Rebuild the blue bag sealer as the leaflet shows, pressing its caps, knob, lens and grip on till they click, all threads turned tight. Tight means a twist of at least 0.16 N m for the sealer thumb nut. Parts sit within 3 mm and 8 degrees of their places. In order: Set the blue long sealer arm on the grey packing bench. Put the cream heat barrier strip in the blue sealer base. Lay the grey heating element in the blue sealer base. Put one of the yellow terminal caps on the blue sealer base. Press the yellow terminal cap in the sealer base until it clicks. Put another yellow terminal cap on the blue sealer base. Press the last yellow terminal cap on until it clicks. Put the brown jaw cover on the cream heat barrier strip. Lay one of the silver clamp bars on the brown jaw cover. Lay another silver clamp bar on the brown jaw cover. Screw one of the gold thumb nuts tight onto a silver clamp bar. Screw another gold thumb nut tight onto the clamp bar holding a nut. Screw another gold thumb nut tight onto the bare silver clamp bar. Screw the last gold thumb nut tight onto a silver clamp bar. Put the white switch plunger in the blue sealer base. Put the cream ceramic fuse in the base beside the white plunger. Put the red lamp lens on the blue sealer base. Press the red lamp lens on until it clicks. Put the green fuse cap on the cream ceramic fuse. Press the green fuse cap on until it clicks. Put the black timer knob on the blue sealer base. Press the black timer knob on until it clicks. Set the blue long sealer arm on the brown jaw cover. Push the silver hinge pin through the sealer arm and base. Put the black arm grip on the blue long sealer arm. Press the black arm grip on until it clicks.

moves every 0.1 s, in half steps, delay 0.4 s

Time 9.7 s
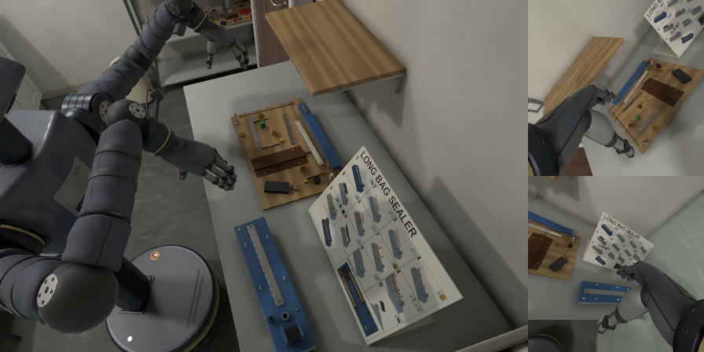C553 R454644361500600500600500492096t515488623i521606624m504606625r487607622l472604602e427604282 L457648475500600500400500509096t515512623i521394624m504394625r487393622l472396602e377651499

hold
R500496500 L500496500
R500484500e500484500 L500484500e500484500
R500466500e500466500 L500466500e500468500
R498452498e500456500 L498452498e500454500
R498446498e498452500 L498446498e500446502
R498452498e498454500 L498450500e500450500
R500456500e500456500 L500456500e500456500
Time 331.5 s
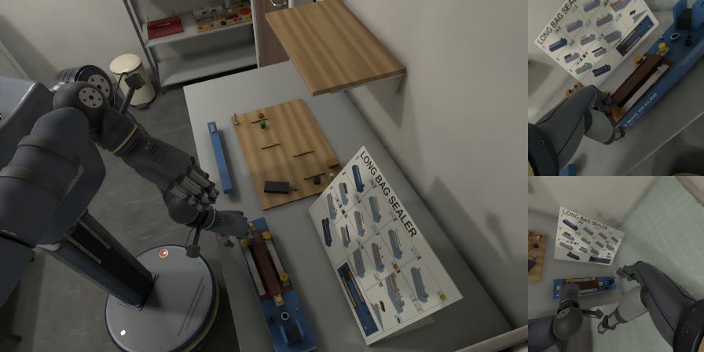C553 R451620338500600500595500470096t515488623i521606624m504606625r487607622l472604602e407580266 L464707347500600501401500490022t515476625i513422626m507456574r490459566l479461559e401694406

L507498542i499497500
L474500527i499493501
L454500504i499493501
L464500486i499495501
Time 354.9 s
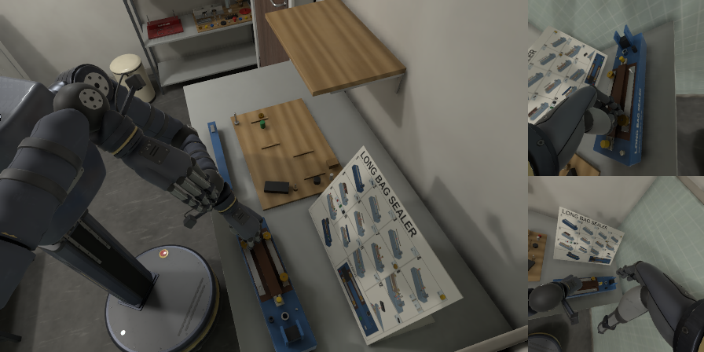C553 R451620337500600500595500470096t515488623i521606624m504606625r487607622l472604602e407580266 L470707348501600500420500560000t514440614i523444626m505459618r490457556l478458551e418684432

L500500500500494500500m501477507
L500502498500486500500i500496500m501492501r500500502l500500502
L498502498500480502500l500500502
L498500500500474500500r500500502
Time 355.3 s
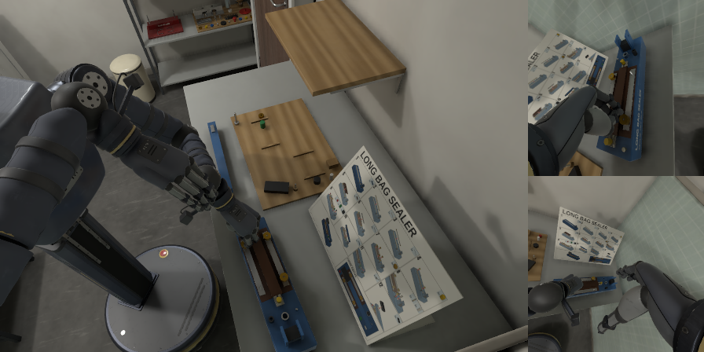C553 R450620337500600500595500470096t515488623i521606624m504606625r487607622l472604602e407580266 L469703348500600500420500560013t516464623i524434626m505438624r490459563l479461557e418684432

L498498500500468500500
L498500500500464500500r500501501
L498500498500462500500
L498500498502464500500e495508466
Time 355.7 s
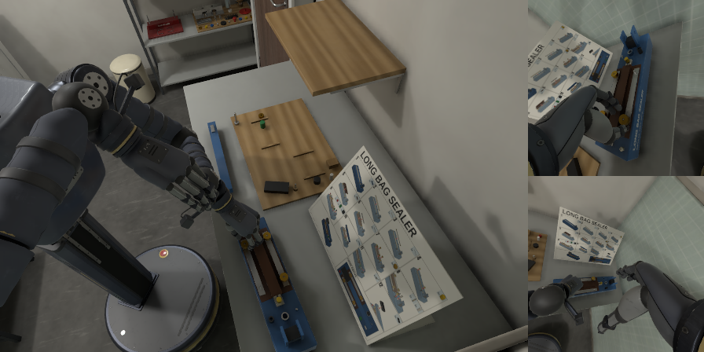C553 R451620337500600500595500470096t515488623i521606624m504606625r487607622l472604602e407580266 L469704348500600500412500548030t516475624i524430626m506431625r490459565l478461560e417686428

L498500498502464500500
L500500500500464500500
L498500500500466500500
L498500500500472500500
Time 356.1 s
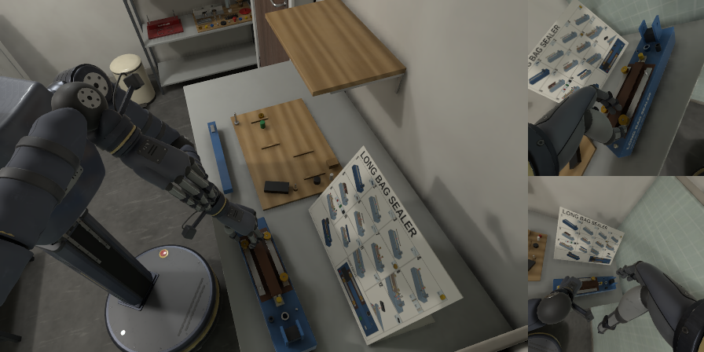C553 R451620337500600500595500470096t515488623i521606624m504606625r487607622l472604602e407580266 L468704348499600500403499523030t515476624i524430626m506431625r490460566l478461560e415688421

L498500498502478500500
L500500500502484500500
hold
hold
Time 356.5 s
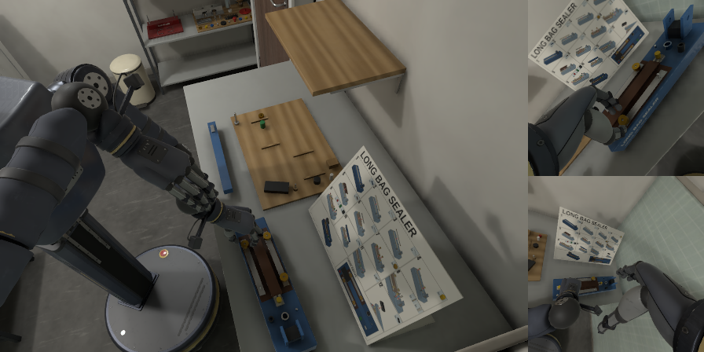C553 R451620337500600500595500470096t515488623i521606624m504606625r487607622l472604602e407580266 L468704348499600500400499501030t515476624i524430626m506431625r490460566l478461560e413689416

hold
hold
hold
L498510498500498498500
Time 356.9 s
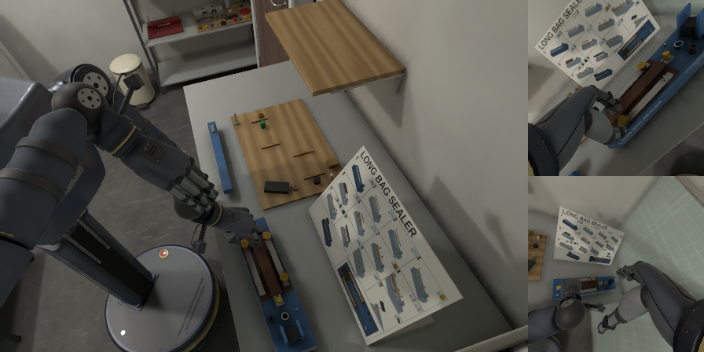C553 R451620337500600500595500470096t515488623i521606624m504606625r487607622l472604602e407580266 L468704348499600500400499492030t515476624i524430626m506431625r490460566l478461560e413690412

L497520497498498498500
L496520499
L500512502
L500506500
L500502500
hold
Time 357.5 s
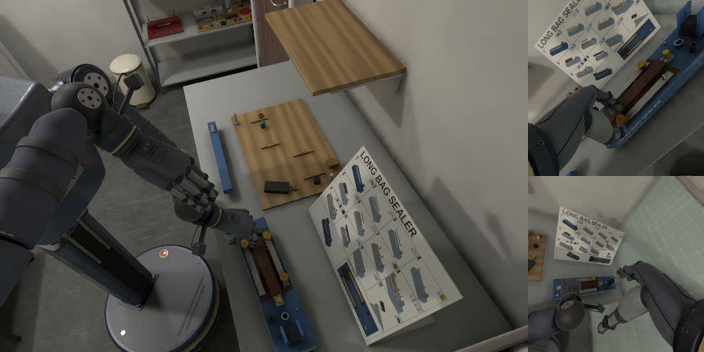C553 R451620337500600500595500470096t515488623i521606624m504606625r487607622l472604602e407580266 L468706347500600500400500491030t515476624i524430626m506431625r490460566l478461560e411691413

hold
L500502500t500495500i500506500m500505500
hold
Li500506500m500505500
Lt499496500i500506500m500505500
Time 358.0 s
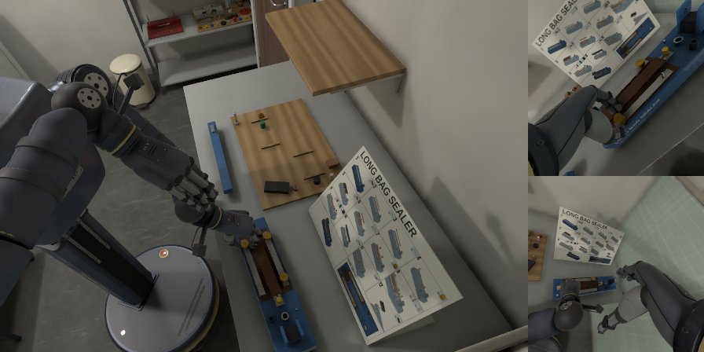C553 R451620337500600500595500470096t515488623i521606624m504606625r487607622l472604602e407580266 L468707348500600500400500491030t515476624i524431626m506431625r490460566l478461560e411691413

Li500506500m500504500
Lt500496500i500506500m500499500
L498500500500502500500t501494498i499504498m500503498l501500499
L498500500500508500500t502482494i498509496m500509496r500499498l501500497
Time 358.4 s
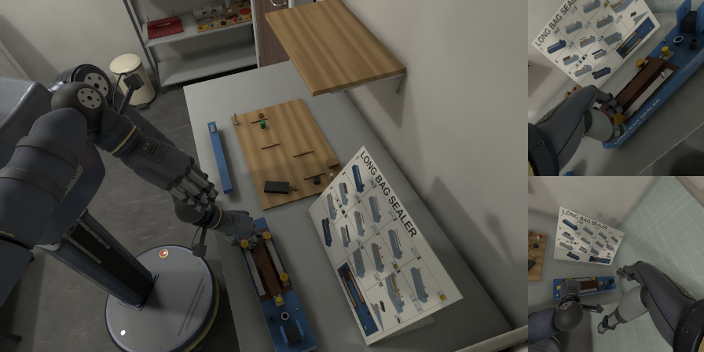C553 R451620337500600500595500470096t515488623i521606624m504606625r487607622l472604602e407580266 L468707348500600500400500491020t516471624i524437626m506436625r490460566l478461560e411691413

L500500502500516500500t502478491i497511495m500512495r500500497
L500498502500520500500t502480493r500500497l501500497
L500498502500522500500t501479493i498512496m499511496r500500497l501500497
L500498502500522500500t500480493r500500497
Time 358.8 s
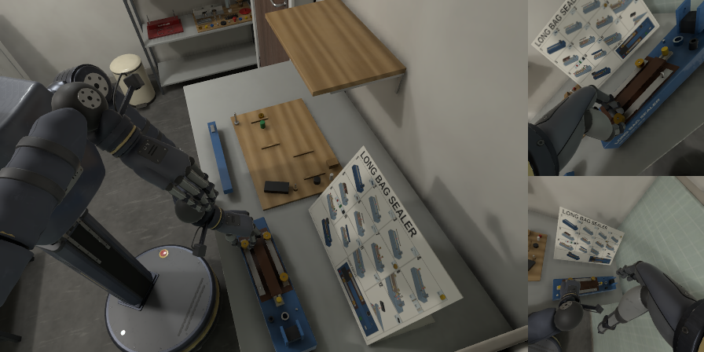C553 R451620337500600500595500470096t515488623i521606624m504606625r487607622l472604602e407580266 L468708347500600500400500492015t515469624i524439626m506437625r490460566l479461559e411691413

L500498502500520500500t500478492i498513496r500500497l500500498e511492527
L500498502500520500500t499475490i497515495m500512495r500499497l500500498
L500498502500520500500t499472488i497517493m500513494l500500498
L500500502500520500500t498471487r500499498l500499498
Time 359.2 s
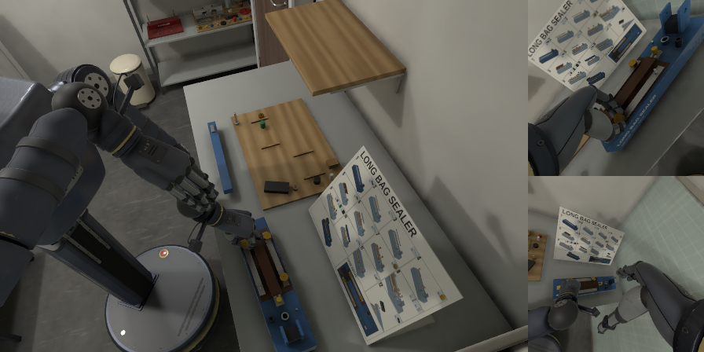C553 R451620337500600500595500470096t515488623i521606624m504606625r487607622l472604602e407580266 L468708348500600500400500509013t518468624i524440626m506439625r490460561l479461555e412690418

L500500502500520500500r500499498
L500498502500522500500
L500498502500520500500
L500498502500512500500t495472487r499499499l500499499
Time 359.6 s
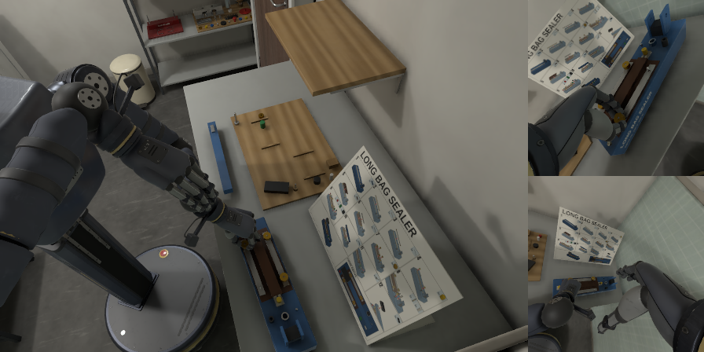C553 R451620337500600500595500470096t515488623i521606624m504606625r487607622l472604602e407580266 L468708348500600500403500523012t520467624i525440626m506440625r490459558l479460553e413689423

hold
Lt493472488i496518493r500499499l500499499
hold
Lt492472487
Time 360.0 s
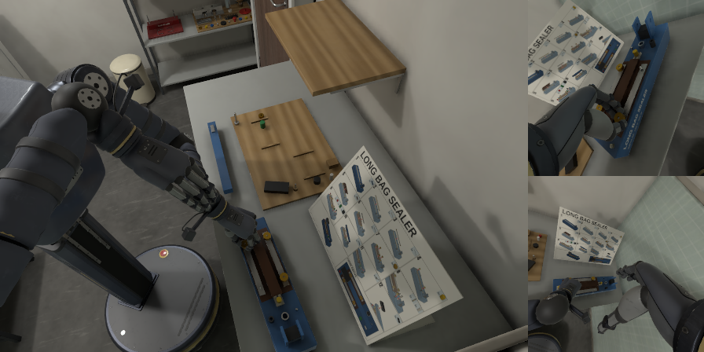C553 R451620337500600500595500470096t515488623i521606624m504606625r487607622l472604602e407580266 L468708348500600500406500535012t521467624i525439626m506441624r490458557l478459552e415687426

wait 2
Lt495485495i498509497m500506497
Lt501500500i499500500m500501500
Lt500502500i500498500m500499500
Lt500502500i500498500m500497500
Lt499503500i500497500m500496500
Lt497506500i500493499m500493500r500501502l500501501
Lt495506500i499494499r500503503l501502505
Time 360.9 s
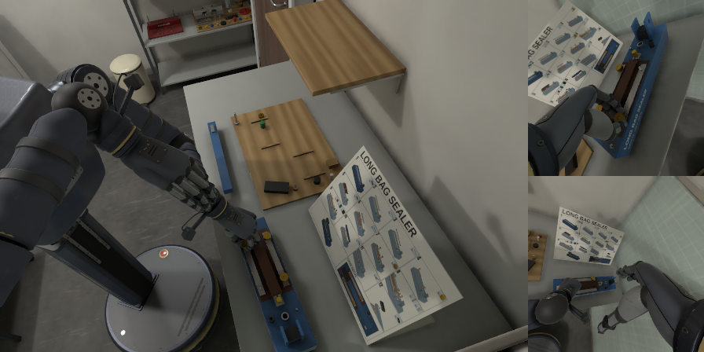C553 R451620337500600500595500470096t515488623i521606624m504606625r487607622l472604602e407580266 L468707348500600500406500535013t522467624i526438626m506440625r490457556l478458551e414687426

Lt495504500i499497499r500502506l500501504
Lt496501500i499500500r500501504l501502504
Lr500500503l501501504
L500500500500496500500r500500502l501501504
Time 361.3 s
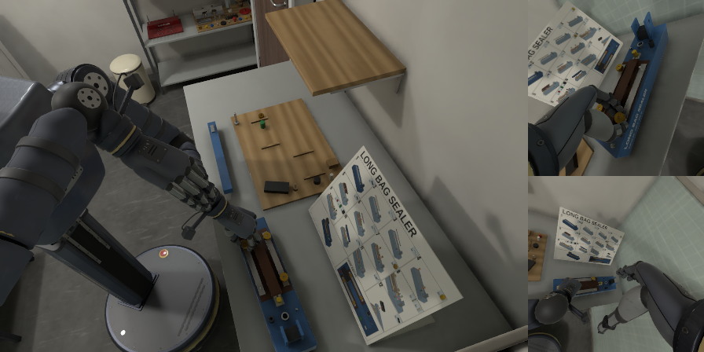C553 R451620337500600500595500470096t515488623i521606624m504606625r487607622l472604602e407580266 L468707348500600500406500535025t520473624i525432625m506434625r490458557l478459551e415687426

L500500498500486500500r500500502
L498500498500476500500r500500502
L498500498500468500500r500500502
L498500498500464500500r500500502
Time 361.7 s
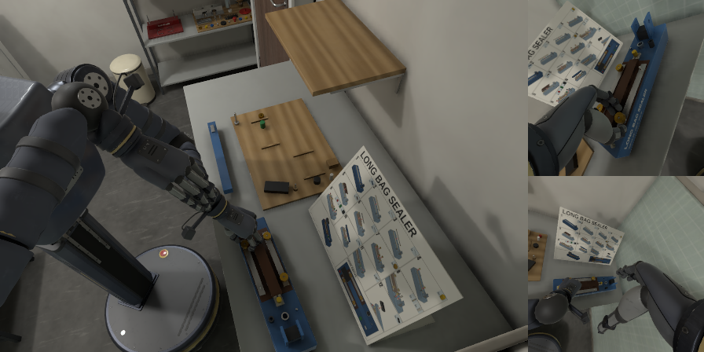C553 R451620337500600500595500470096t515488623i521606624m504606625r487607622l472604602e407580266 L468707348500600500406500535029t516475624i524431625m506432625r490460562l479461557e414687426

L498500498500464498500
L498500500500466500500
L500500500500470500500
L500500500500480500500i499500500
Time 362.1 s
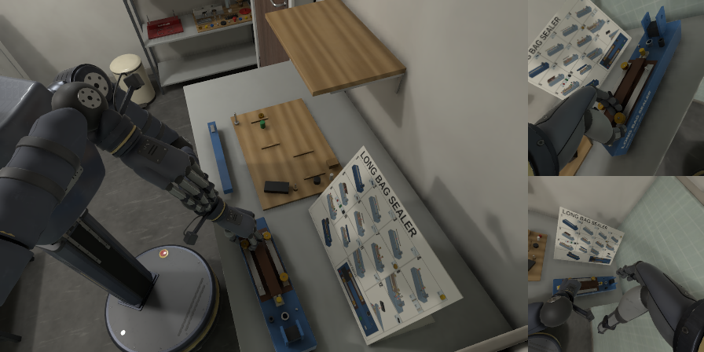C553 R451620337500600500595500470096t515488623i521606624m504606625r487607622l472604602e407580266 L468707348500600500401500517029t516475624i524431625m506432625r490460565l479461559e412689420

hold
L500500500500498500500
hold
hold
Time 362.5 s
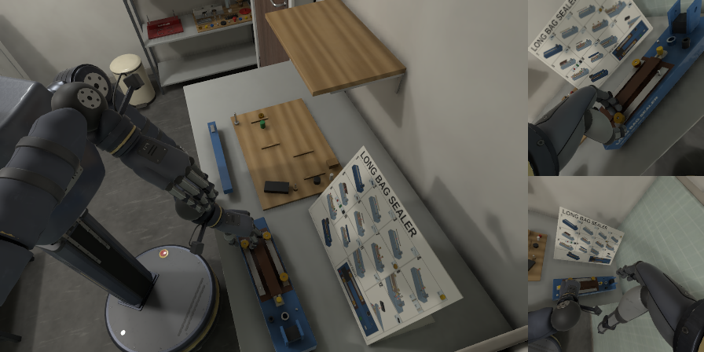C553 R451620337500600500595500470096t515488623i521606624m504606625r487607622l472604602e407580266 L468707348500600500400500495029t516475624i524432625m506432625r490460566l479461559e411691414

hold
Lt499496500i500504500m501504500
hold
Lt500496500i500504500m500504500
Lt500497500i500504500m500504500
L500500500t500497500i500504500m500504500
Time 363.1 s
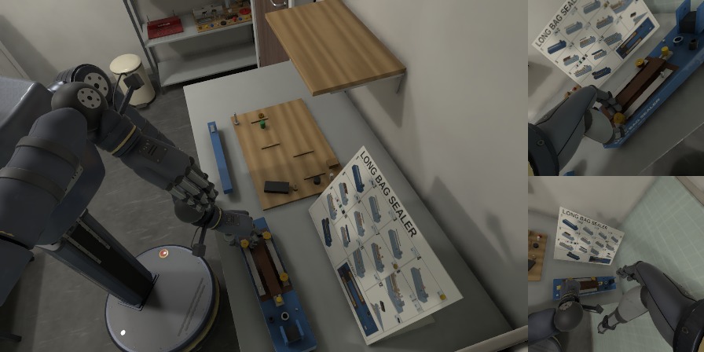C553 R451620337500600500595500470096t515488623i521606624m504606625r487607622l472604602e407580266 L468707348500600500400500491028t516475624i523431625m506432625r490460566l479461559e410691413

Lt500497500i500504500m500499500
Lt500501500i501500500m500501500
L500500500500508500500t501488496i499506498m499507497r500500499l500499499
L500500500500514500500t502477492i498511496m499512495r500500497l500500498
